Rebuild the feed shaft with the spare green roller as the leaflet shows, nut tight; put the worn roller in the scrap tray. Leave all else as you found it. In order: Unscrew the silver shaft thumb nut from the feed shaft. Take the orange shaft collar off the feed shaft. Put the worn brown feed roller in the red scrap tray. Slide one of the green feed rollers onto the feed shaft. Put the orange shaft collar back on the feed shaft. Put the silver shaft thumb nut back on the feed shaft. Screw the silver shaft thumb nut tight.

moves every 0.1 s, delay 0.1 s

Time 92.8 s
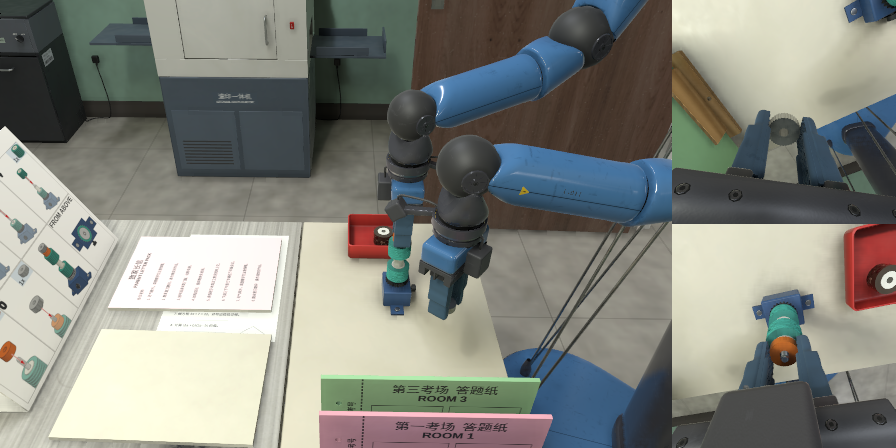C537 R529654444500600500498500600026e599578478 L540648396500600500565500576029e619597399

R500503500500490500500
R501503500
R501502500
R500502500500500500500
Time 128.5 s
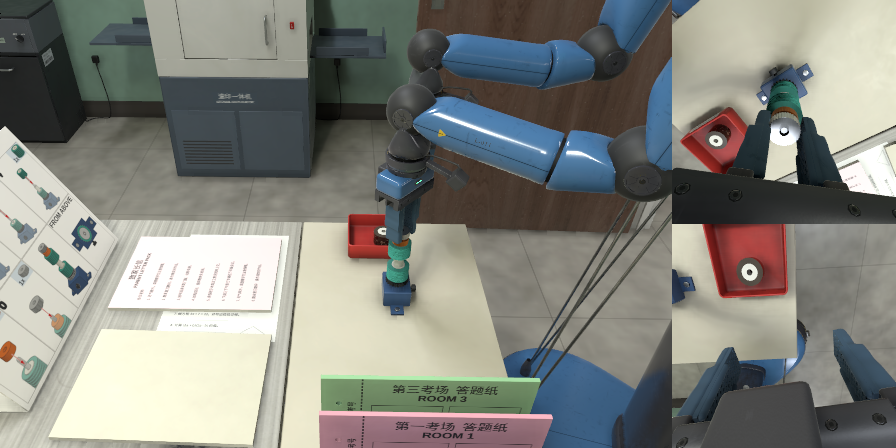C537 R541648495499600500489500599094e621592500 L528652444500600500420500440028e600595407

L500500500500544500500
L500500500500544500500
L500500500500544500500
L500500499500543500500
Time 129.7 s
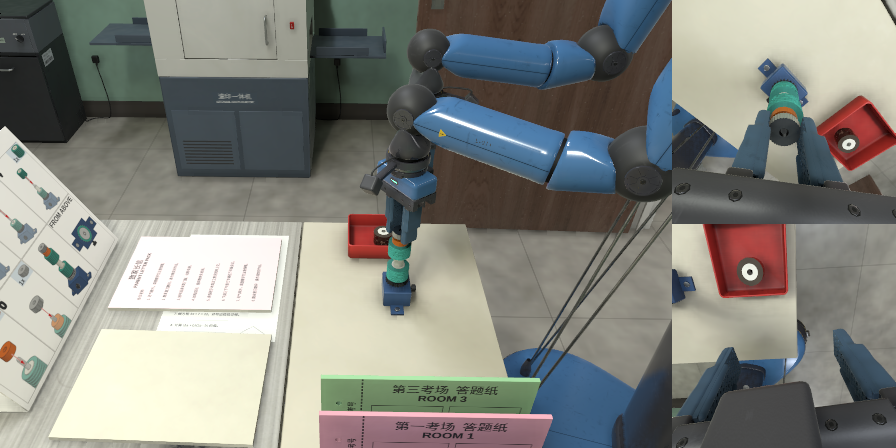C537 R541648495499600500489500599094e621592500 L529652444500600500448500585029e600595407

L500500500500520500500
hold
hold
L500500500500501500517
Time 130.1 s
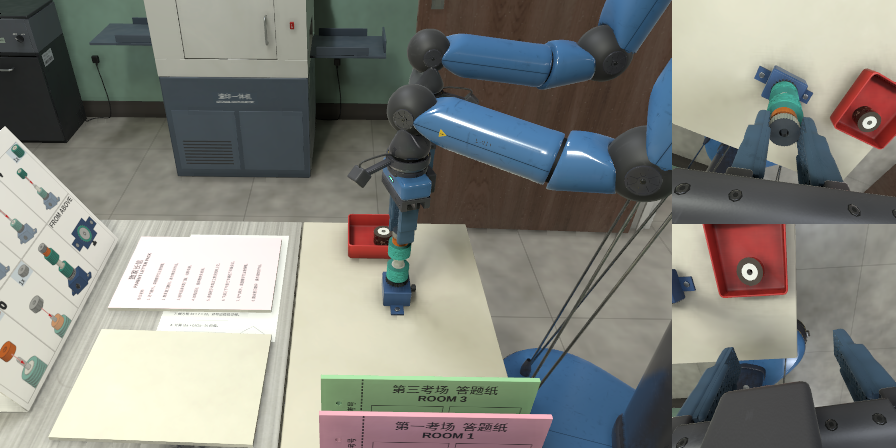C537 R541648495499600500489500599094e621592500 L529652444500600500474500597029e600595407

hold
hold
hold
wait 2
L500497500
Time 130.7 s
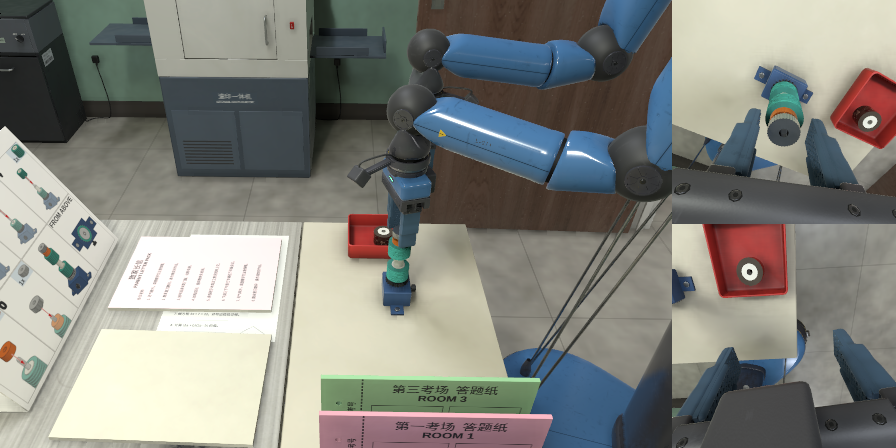C537 R541648495499600500489500599094e621592500 L529652444500600500475500597046e600595407

L500488499
L501480495500500500540
L505483479500500500540
L510490463500500500534
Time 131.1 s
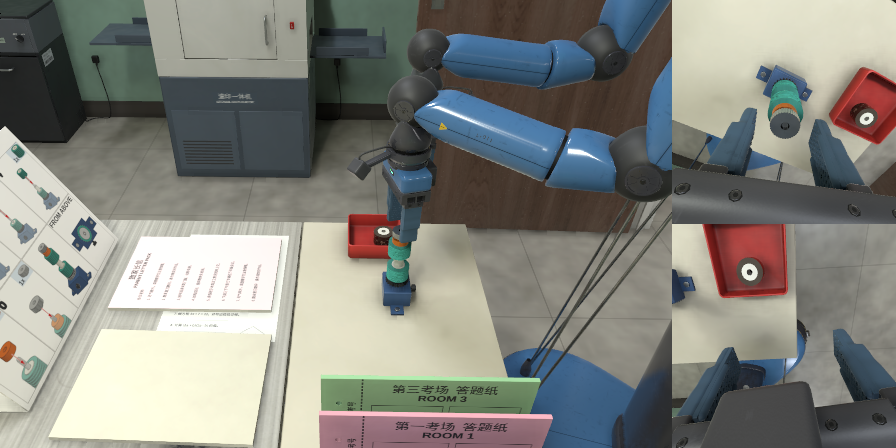C537 R541648495499600500489500599094e621592500 L529646442500600500475500597067e601595406

L512494452
L512495448
L512496450
L511496455
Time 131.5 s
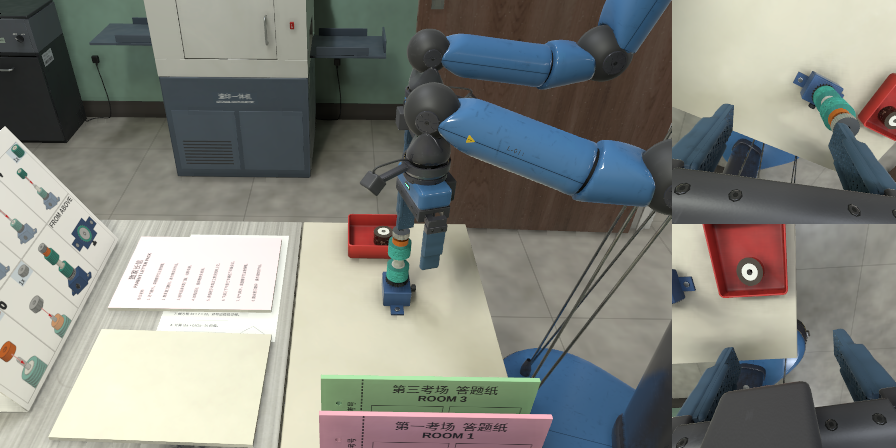C537 R541648495499600500489500599094e621592500 L533644423500600500475500597094e609596401

L508497466
L505499478
L503500489
hold
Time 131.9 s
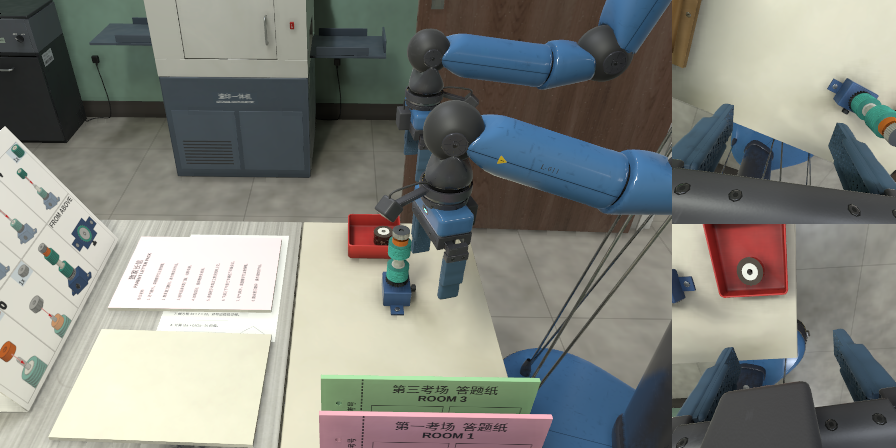C537 R541648495499600500489500599094e621592500 L537643408500600500475500597094e615597399

hold
hold
hold
hold
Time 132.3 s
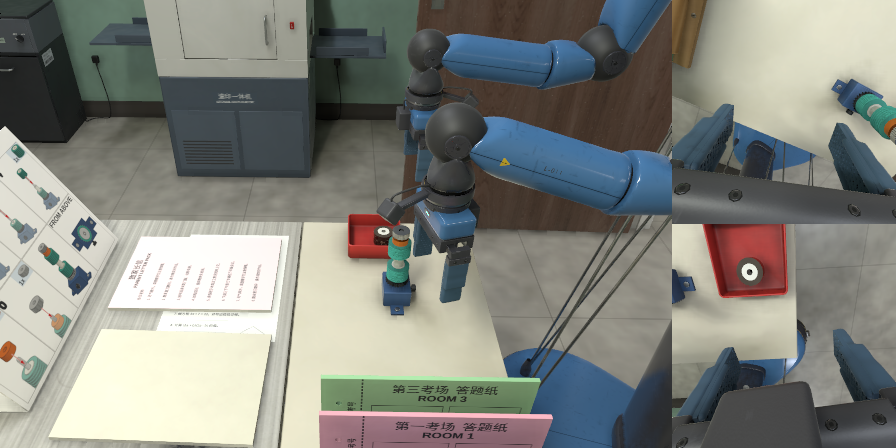C537 R541648495499600500489500599094e621592500 L537643407500600500475500597094e616597399

hold
hold
hold
hold
